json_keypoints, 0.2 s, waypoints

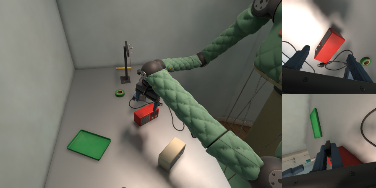R 768 -221 112, 71 45 -54, -31 -49 -82, 11. L 745 -92 165, 4 -19 -98, 67 -72 17, 88. Camera 920 523 743, -18 -75 -63, -97 23 0
{"right": {"points": [682.8, -275.3, 177.4, 772.7, -213.3, 125.2, 762.8, -228.7, 99.5]}, "left": {"points": [740.5, -68.8, 282.2, 781.4, -130.8, 173.6, 709.4, -52.6, 155.4]}}

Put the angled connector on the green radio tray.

{"right": {"points": [732.7, -248.4, 186.6, 816.6, -191.6, 121.5, 810.0, -203.2, 106.0]}, "left": {"points": [727.7, -48.4, 304.4, 776.9, -112.7, 200.7, 695.0, -46.6, 176.9]}}
